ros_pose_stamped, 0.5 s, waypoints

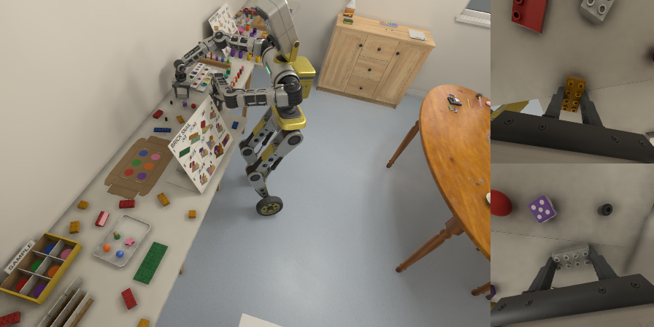R 557 -306 800, 0 0 -100, 99 -13 0, 62. L 347 -160 799, 0 0 -100, 62 -79 0, 30. Base. Camera 582 1274 1892, -21 -64 -74, -97 21 10
right_pose: {position: {x: 0.5569, y: -0.3060, z: 0.7999}, orientation: {x: -0.751, y: -0.660, z: 0.000, w: 0.002}}
right_gripper: {position: 0.0624}
left_pose: {position: {x: 0.3468, y: -0.1596, z: 0.7992}, orientation: {x: -0.945, y: -0.328, z: -0.002, w: 0.002}}
left_gripper: {position: 0.0304}
base: {forward: 0.0000, left: 0.0000, turn_left: 0.000}

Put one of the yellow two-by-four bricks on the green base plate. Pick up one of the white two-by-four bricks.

right_pose: {position: {x: 0.5570, y: -0.3062, z: 0.8500}, orientation: {x: -0.751, y: -0.660, z: 0.000, w: 0.001}}
right_gripper: {position: 0.0524}
left_pose: {position: {x: 0.3459, y: -0.1562, z: 0.8463}, orientation: {x: -0.945, y: -0.327, z: -0.002, w: 0.001}}
left_gripper: {position: 0.0000}
